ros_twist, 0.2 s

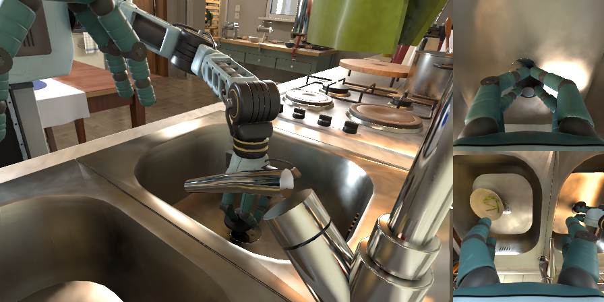R 549 -69 1034, 0 0 -100, 0 100 0, 112, tips 19 -66 131, 19 66 131, -19 66 131, -19 -66 131. L 598 191 771, 8 0 -100, 0 -100 0, 0, tips 19 9 128, 19 -6 127, -19 -16 131, -19 16 131. Camera 796 -178 1113, -51 73 -45, 80 60 7

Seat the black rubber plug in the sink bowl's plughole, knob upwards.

right_twist: {linear: {x: 0.000, y: 0.000, z: 0.000}, angular: {x: 0.00, y: 0.00, z: 0.00}}
right_gripper: {position: 0.112}
right_thumb: {thumb_x: 0.000, thumb_y: 0.000, thumb_z: 0.000}
right_index: {index_x: 0.000, index_y: 0.000, index_z: 0.000}
right_middle: {middle_x: 0.000, middle_y: 0.000, middle_z: 0.000}
right_ring: {ring_x: 0.000, ring_y: 0.000, ring_z: 0.000}
left_twist: {linear: {x: 0.031, y: 0.023, z: -0.021}, angular: {x: 0.00, y: 0.00, z: 0.00}}
left_gripper: {position: 0.011}
left_thumb: {thumb_x: 0.000, thumb_y: 0.010, thumb_z: 0.001}
left_index: {index_x: 0.000, index_y: -0.010, index_z: 0.005}
left_middle: {middle_x: 0.000, middle_y: -0.015, middle_z: 0.005}
left_ring: {ring_x: 0.000, ring_y: 0.015, ring_z: 0.005}
